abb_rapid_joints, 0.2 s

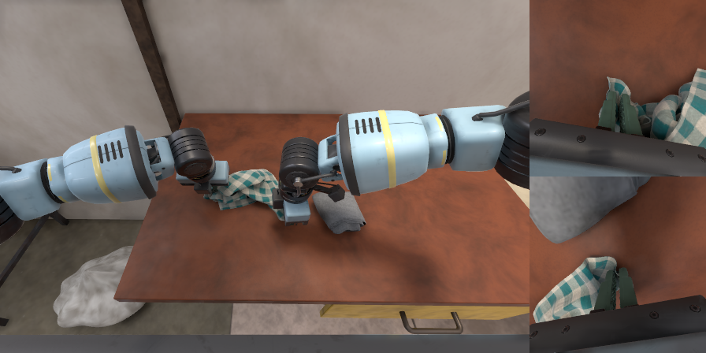R joints 115 19 -114 98 -95 65 -13, 467 -61 834, 5 0 -100, -100 -8 -5, 7. L joints 94 32 -87 96 54 -77 68, 562 141 840, 34 1 -94, 0 -100 -1, 8. Torso joints 436. Base. Head 0 50. Camera 173 0 1343, 64 0 -77, 0 -100 0
T_ROB_R: MoveAbsJ [114.6,18.8,-114.3,98.4,-95.4,65.5,-13.4], vmax, fine, tool0;
T_ROB_R: g_MoveTo 7.2;
T_ROB_L: MoveAbsJ [94.0,32.0,-87.4,96.4,54.1,-76.7,67.8], vmax, fine, tool0;
T_ROB_L: g_MoveTo 7.8;
Set_torso [436.5];
Set_base [0.0,0.0,0.0];
Set_head [0.0,50.0];

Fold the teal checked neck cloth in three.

T_ROB_R: MoveAbsJ [115.0,19.0,-114.3,98.7,-95.7,65.6,-13.2], vmax, fine, tool0;
T_ROB_R: g_MoveTo 6.0;
T_ROB_L: MoveAbsJ [94.4,32.1,-87.1,96.5,54.8,-77.4,67.4], vmax, fine, tool0;
T_ROB_L: g_MoveTo 8.3;
Set_base [0.0,-0.1,0.0];
